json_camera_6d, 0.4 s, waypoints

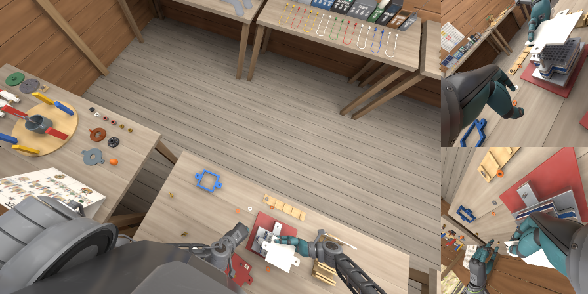R 256 434 733, -99 -12 -10, -13 30 95, 1, tips 15 38 124, 21 53 126, 4 55 124, -13 53 121. L 87 413 767, 0 33 94, -82 54 -19, 29, tips 15 -16 124, 15 -77 125, 6 -44 74, -10 -41 66. Base. Camera 995, 0 -33 -94
{"right": {"position": [0.256, 0.434, 0.733], "rotation": [0.084, -0.947, 0.311, -0.134, 0.298, 0.945], "gripper": 0.001, "thumb": [0.015, 0.038, 0.124], "index": [0.021, 0.053, 0.126], "middle": [0.004, 0.055, 0.124], "ring": [-0.013, 0.053, 0.121]}, "left": {"position": [0.087, 0.413, 0.767], "rotation": [0.572, 0.775, -0.268, -0.820, 0.540, -0.189], "gripper": 0.029, "thumb": [0.015, -0.016, 0.124], "index": [0.015, -0.077, 0.125], "middle": [0.006, -0.044, 0.074], "ring": [-0.010, -0.041, 0.066]}, "base": [0.000, 0.000, 0.000]}

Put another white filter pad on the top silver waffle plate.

{"right": {"position": [0.254, 0.435, 0.737], "rotation": [0.075, -0.948, 0.311, -0.134, 0.299, 0.945], "gripper": 0.000, "thumb": [0.018, 0.047, 0.121], "index": [0.020, 0.045, 0.123], "middle": [0.004, 0.055, 0.124], "ring": [-0.013, 0.052, 0.121]}, "left": {"position": [0.088, 0.413, 0.767], "rotation": [0.572, 0.775, -0.268, -0.820, 0.540, -0.189], "gripper": 0.029, "thumb": [0.015, -0.016, 0.124], "index": [0.015, -0.077, 0.125], "middle": [0.006, -0.043, 0.074], "ring": [-0.010, -0.041, 0.066]}, "base": [0.000, 0.000, 0.000]}
